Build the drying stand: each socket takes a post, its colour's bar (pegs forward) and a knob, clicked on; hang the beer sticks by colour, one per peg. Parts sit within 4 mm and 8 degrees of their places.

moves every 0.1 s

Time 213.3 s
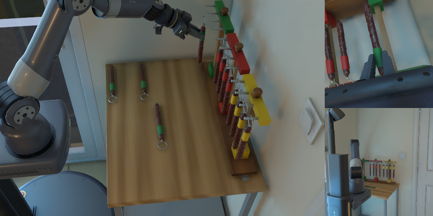C548 R539704523581558509488500599017e438627468

R509499500
R520500501
R525503501
R522505501
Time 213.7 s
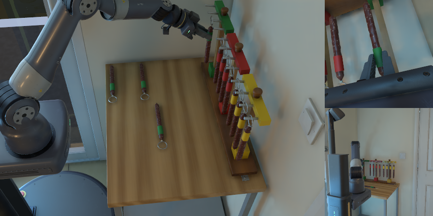C548 R548705524581558509488500599017e442631469

R514507500501500499500
R505507500501500499512
R501503500
hold
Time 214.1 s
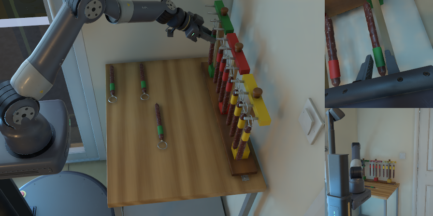C548 R550708525581557510488500599029e445635470

R499499499
hold
hold
hold
